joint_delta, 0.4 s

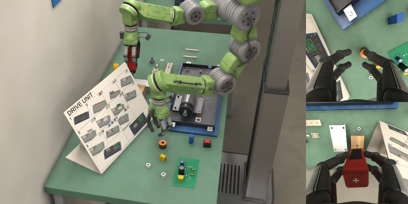R joints -34 33 48 29 122 144 66, 552 112 240, 1 -1 -100, -1 100 -2, 32, tips 19 -25 145, 18 24 145, -18 26 146, -18 -25 146. L joints 36 -13 35 91 120 148 51, 370 404 76, 0 0 -100, -84 55 0, 27, tips 18 22 146, 18 -21 146, -18 -22 146, -18 22 146. Torso joints 814. Base. Camera 106 1711 1246, 17 -78 -61, -98 -20 -2

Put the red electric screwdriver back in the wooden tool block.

R500495498506503497503485t499532486i502455472m502452472r502547471 L500500500500500500500501t500500500i500500500m500500500r500500500 B500500500
